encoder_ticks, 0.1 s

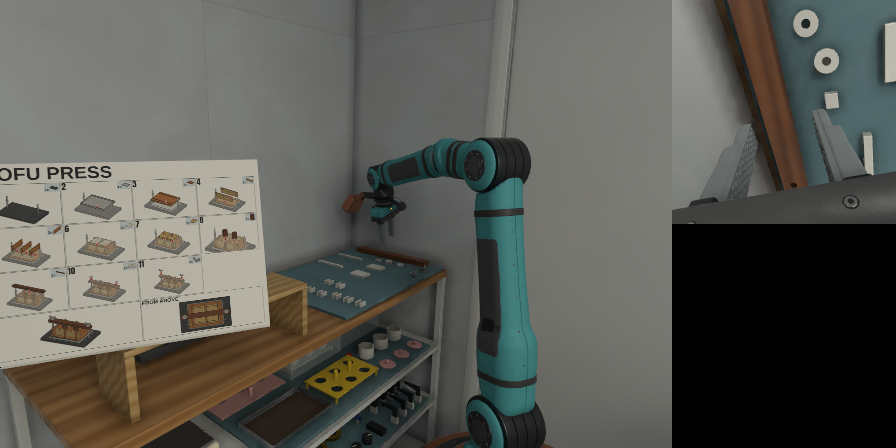R joints 20 6 98 -11 70 -26, 678 -269 100, 3 -21 -98, -15 96 -21, 47. Base. Camera -340 890 489, 73 -65 -22, -66 -75 1
2276,2111,3165,1918,2850,1754,47,0,0,2048

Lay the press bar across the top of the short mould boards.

2286,2117,3159,1910,2844,1754,47,0,0,2048
